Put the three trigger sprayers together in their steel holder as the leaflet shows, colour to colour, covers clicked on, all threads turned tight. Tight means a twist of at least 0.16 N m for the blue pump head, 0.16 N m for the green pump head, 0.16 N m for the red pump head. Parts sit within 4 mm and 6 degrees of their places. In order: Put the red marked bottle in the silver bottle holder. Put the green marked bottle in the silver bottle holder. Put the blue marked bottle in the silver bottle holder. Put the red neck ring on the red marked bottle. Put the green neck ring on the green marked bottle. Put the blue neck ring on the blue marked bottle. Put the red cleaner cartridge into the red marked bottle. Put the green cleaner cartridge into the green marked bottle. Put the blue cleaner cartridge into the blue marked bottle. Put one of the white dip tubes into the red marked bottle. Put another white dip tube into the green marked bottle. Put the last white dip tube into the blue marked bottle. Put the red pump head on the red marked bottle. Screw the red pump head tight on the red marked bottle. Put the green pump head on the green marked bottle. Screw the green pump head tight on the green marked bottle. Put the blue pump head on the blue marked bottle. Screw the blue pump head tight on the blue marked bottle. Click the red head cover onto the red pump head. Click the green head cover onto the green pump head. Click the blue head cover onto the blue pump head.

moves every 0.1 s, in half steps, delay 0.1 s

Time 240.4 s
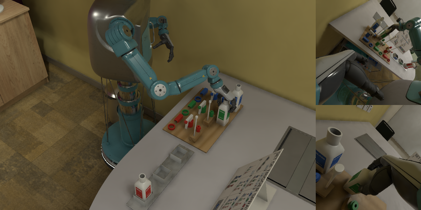C544 R580788550500600500580500441046t516515624i521576625m504576625e493745534 L499774650454522414423442526096t515512623i521394624m504394625e430751706

R493458486
R483444472
R470442447
R458450426
R452462415e451482429
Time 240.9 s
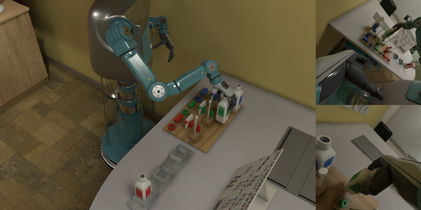C544 R576777543500600500580500441046t516515624i521576625m504576625e490743527 L499774650454522414423442526096t515512623i521394624m504394625e430751706

R448470412
R444476411
R440480414
R433484417
R428490420t500524495
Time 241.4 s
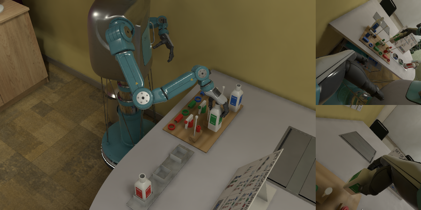C544 R562769520500600500580500441046t516515624i521576625m504576625e475738510 L499774650454522414423442526096t515512623i521394624m504394625e430751706

R424496423
R421498427
R418500430e406428450
R420502431e409408455
R430502441e426404465
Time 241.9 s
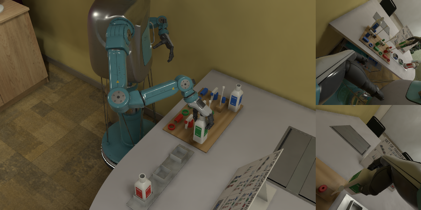C544 R541768500500600500580500441046t515516624i521576625m504577625e450725496 L499774650454522414423442526096t515512623i521394624m504394625e430751706

R442500452e440442486
R446502456e439498508
R434502444e425530526
R422502431
R417500426
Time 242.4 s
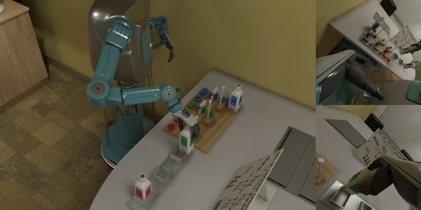C544 R524768486501600501581500441046t515516624i521576625m504577625e431716494 L499774650454522414423442526096t515512623i521394624m504394625e430751706

R417504428
R418512430
R425522436
R444536452
R467542471
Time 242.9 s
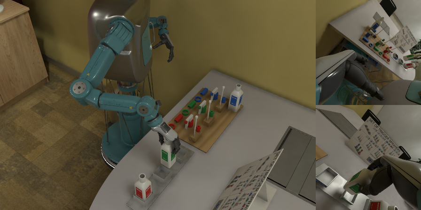C544 R503771468500600501580500441046t515516624i521576625m504577625e414722504 L499774650454522414423442526096t515512623i521394624m504394625e430751706

R486532487
R497516495
hold
hold
R500500502
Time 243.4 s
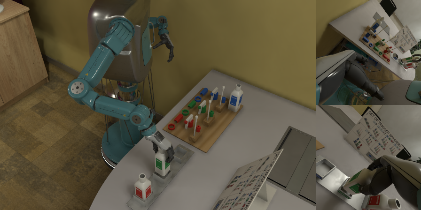C544 R498777464500600500580500441046t515516624i521576625m504577625e412723506 L499774650454522414423442526096t515512623i521394624m504394625e430751706

hold
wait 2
R500508500500498500500e501494496
R500516502498498502500
R500516502
R502514500500500500500
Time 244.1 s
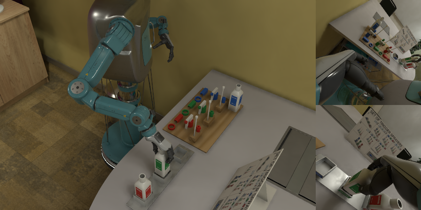C544 R498779464499600499581500441046t515516624i521576625m504577625e412723506 L499774650454522414423442526096t515512623i521394624m504394625e430751706

R500524500
R500534500t502524495
R500538500
R500532500
R500522500
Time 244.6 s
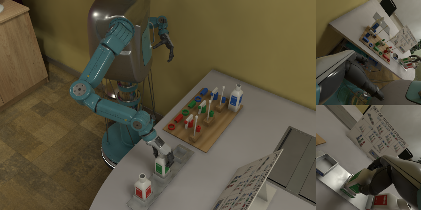C544 R498787464499600500581500441046t515516624i521576625m504577625e413725506 L499774650454522414423442526096t515512623i521394624m504394625e430751706

R500512500t501518497i500489498m500492498
Rt500506500i500496500m500497500
Rt500499500i500501500m500501500
Rt500499500i500501500m500501500
Rt500499500i500502500m500502500
Rt500499500i500502500m500502500
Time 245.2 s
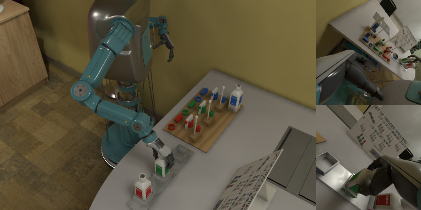C544 R498789464500600500581500441051t515512624i521579625m504579626e414726507 L499774650454522414423442526096t515512623i521394624m504394625e430751706

Rt500496500i500505500m500506500
Rt500491500i500510500m500510500
Rt500493500i500507500m500508500
Rt500497500m501504500
hold
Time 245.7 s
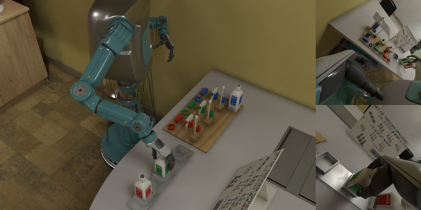C544 R498789464499600500581500441069t515505625i521588626m504589626e413726507 L499774650454522414423442526096t515512623i521394624m504394625e430751706

hold
R504482503
R512466511
R530454533
R548450555
R561456570
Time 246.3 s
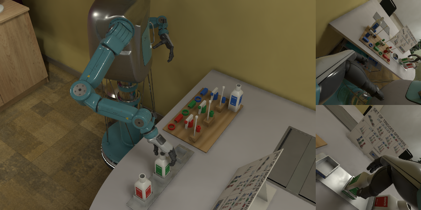C544 R501783467500600500581500441069t515505625i521588625m504589626e414726506 L499774650454522414423442526096t515512623i521394624m504394625e430751706

R569466575
R572472578e555496472
R572474580t500498500i500502500m500502500
R572474580
R570474579
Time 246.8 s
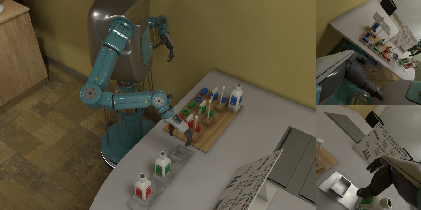C544 R519774487499600499581500441069t515505625i521589626m504589626e426726500 L499774650454522414423442526096t515512623i521394624m504394625e430751706

R570474577
R570476577
R572476578
R574476580
R573478582502500498500
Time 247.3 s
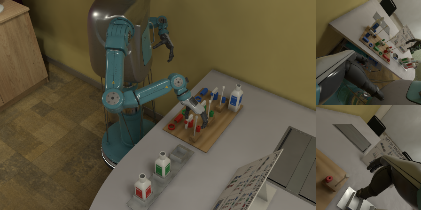C544 R538768508499600499581500441072t515503625i521590626m504591626e449731499 L499774650454522414423442526096t515512623i521394624m504394625e430751706

R573482582
R573484582
R574488580
R574492580
R571494582
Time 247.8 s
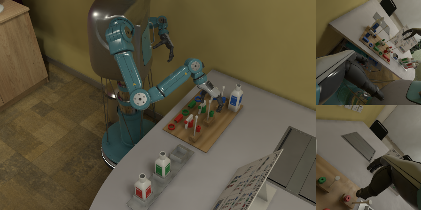C544 R557763529499600500581501441072t515503625i521590626m504591626e476741513 L499774650454522414423442526096t515512623i521394624m504394625e430751706

R571494582
R574496580
R574496580
R573496582
R571496582
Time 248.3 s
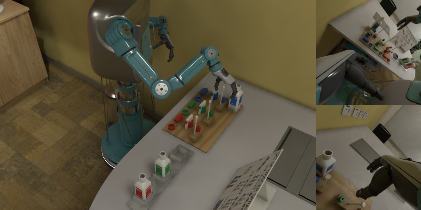C544 R577762551499600500581501441072t515503625i521590626m504591626e498740532 L499774650454522414423442526096t515512623i521394624m504394625e430751706

R572498580
R572504580
R569514575
R552532557
R530542535
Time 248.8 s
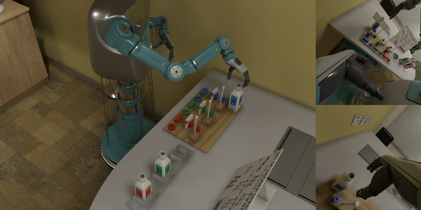C544 R596762572499600500581501441072t515503625i521590626m504591626e513731553 L499774650454522414423442526096t515512623i521394624m504394625e430751706

R514534513
R505518503
hold
hold
hold
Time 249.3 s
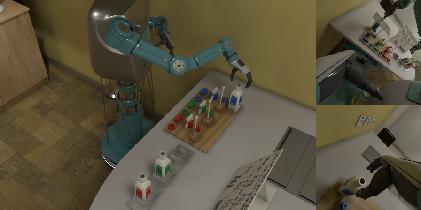C544 R600769577500600500581500441072t515503625i521590626m504591626e514729559 L499774650454522414423442526096t515512623i521394624m504394625e430751706

R498502498
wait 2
R500500500
hold
R500502500
R500516500
R500538500
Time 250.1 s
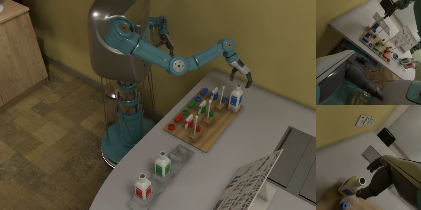C544 R600769577500600500581500441072t515503625i521590626m504591626e514729559 L499774650454522414423442526096t515512623i521394624m504394625e430751706

R500566502e493510505
R500584502e495506503
R500574500e497504504
R500550500e499502504
R500524500e500500502
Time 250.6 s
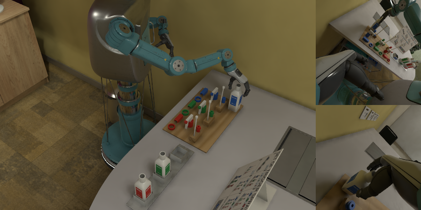C544 R600785577500600500581500441072t515503625i521590626m504591626e513731561 L499774650454522414423442526096t515512623i521394624m504394625e430751706

hold
hold
R500500500500502500500t500502500i500498500m500498500
Rt500504500i500496500m500495500
Ri500496500
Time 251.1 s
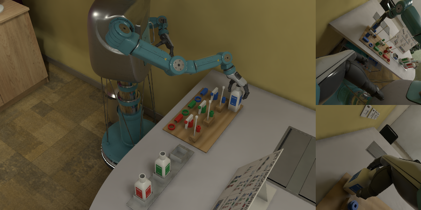C544 R600788577500600500580500440070t515504625i521589625m504590626e513731561 L499774650454522414423442526096t515512623i521394624m504394625e430751706

Rt500504500i500496500m500495500
Rt500504500i500495500m500495500
Rt500504500i500495500m500495500
Rt500504500i500495500m500495500
Rt500504500i500495500m500494500
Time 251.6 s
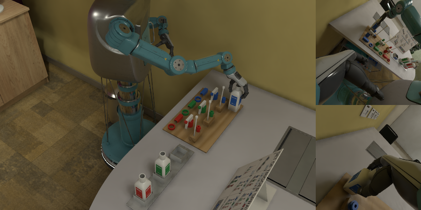C544 R600788577500600500580500440056t515510625i521581625m505581626e513731561 L499774650454522414423442526096t515512623i521394624m504394625e430751706

Rt500504500i500495500m500494500
Rt500499500i500495500m500499500
Rt500504500i500498500m500498499
Rt501514499i500493499m500496499
Rt502524496i500488498m500493498
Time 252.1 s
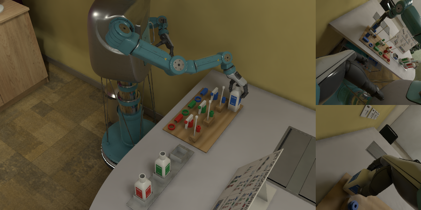C544 R600788577500600500580500440051t515511625i521577626m505577626e513731561 L499774650454522414423442526096t515512623i521394624m504394625e430751706

Rt502525496i500486497m500492498
Rt501525495i499483496m500489497
hold
hold
R500488500i500485497
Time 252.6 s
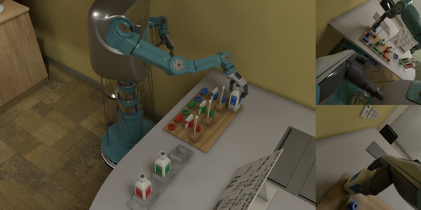C544 R600788577500600500580500440046t515514624i521575625m504576625e513731561 L499774650454522414423442526096t515512623i521394624m504394625e430751706

R498474500
R495452493
R489436482
R474434456
R457446430
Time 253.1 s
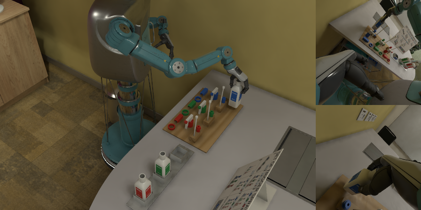C544 R598777574500600500580500440046t515515624i521575625m504576625e513731556 L499774650454522414423442526096t515512623i521394624m504394625e430751706

R446468414e460520404
R443486407e452518405
R442496405e444516411
R442498405e439512416
R442498405
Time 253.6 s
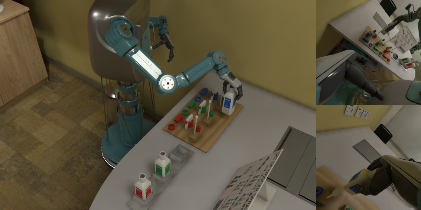C544 R584771551500600500580500440046t515515624i521575625m504576625e502736533 L499774650454522414423442526096t515512623i521394624m504394625e430751706

R442498405
R444498405
R443498407
R441498407
R439496408e424472434
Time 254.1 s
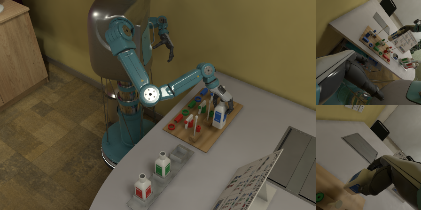C544 R568770526500600500580500440046t515515624i521575625m504576625e484736513 L499774650454522414423442526096t515512623i521394624m504394625e430751706

R434496411e419464437
R427496418e412458441
R417498428e407448446
R409498437e402430448
R402498448
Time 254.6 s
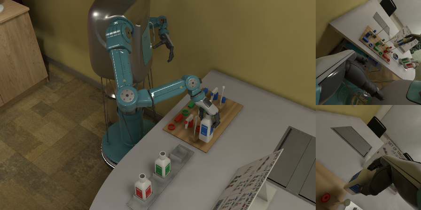C544 R549769504500600500580500440046t515515624i521575625m504576625e461726497 L499774650454522414423442526096t515512623i521394624m504394625e430751706

R401498455
R406504463500500500500
R412512470e485312485
R429528478502500502500
R449540481
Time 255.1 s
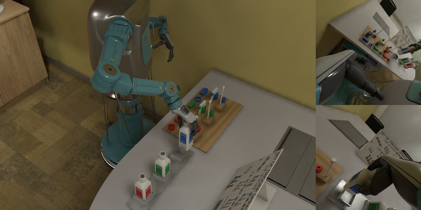C544 R524771494501600499580499441046t515515624i521575625m504576625e444689487 L499774650454522414423442526096t515512623i521394624m504394625e430751706

R472536488
R489520494
hold
R500502500
hold
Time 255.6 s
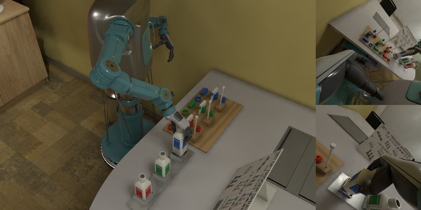C544 R519777492500600500580500440046t515515624i521575625m504576625e444684488 L499774650454522414423442526096t515512623i521394624m504394625e430751706

R500500500
hold
hold
R500508500
R502516498502498502500
R502516498
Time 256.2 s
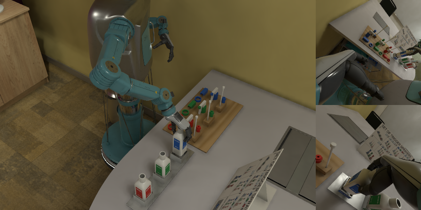C544 R519778492500600500580500440046t515515624i521575625m504576625e444685488 L499774650454522414423442526096t515512623i521394624m504394625e430751706

R500514498500500500500
R498522500
R500534502
R500538500
R500534498
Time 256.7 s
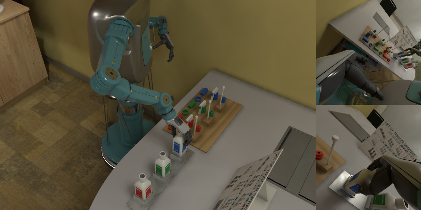C544 R519785492499600501580501441046t515515624i521575625m504576625e443692487 L499774650454522414423442526096t515512623i521394624m504394625e430751706

R500522500
R500510502t501519497i499488498m500493499
R500504500t500506500i500496500m500498500
Rt500499500i500501500m500501500
Rt500499500i500501500
R500502500t500499500i500501500m500502500
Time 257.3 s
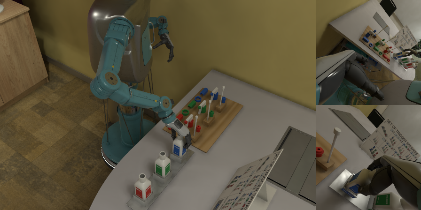C544 R519789492499600501581501441050t515512625i521577625m504577625e443698488 L499774650454522414423442526096t515512623i521394624m504394625e430751706

Rt500499500i500502500m500502500
Rt500496500i500506500m500506500
Rt500492500i500512500m500510500
Rt500494500i500509500m500508500
Rt500498500i500504500
hold
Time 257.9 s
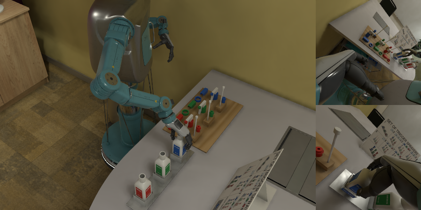C544 R519789492499600501580501441068t515505625i521588626m504587625e443698488 L499774650454522414423442526096t515512623i521394624m504394625e430751706

hold
R501482506
R503466517
R510466551
R514476584t500502500i500498500m500497500
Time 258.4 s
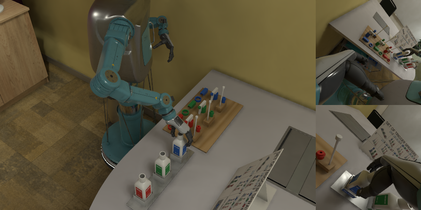C544 R520785494499600500580501441068t515505625i521588626m504588625e443695488 L499774650454522414423442526096t515512623i521394624m504394625e430751706

R512490604t500504500i500496500m500495500
R505502607i500496500m500495500
R488510608t500504500i500495500m500495500
R472514607t500504500i500495500m500496500
R462524598t500504500i500496500
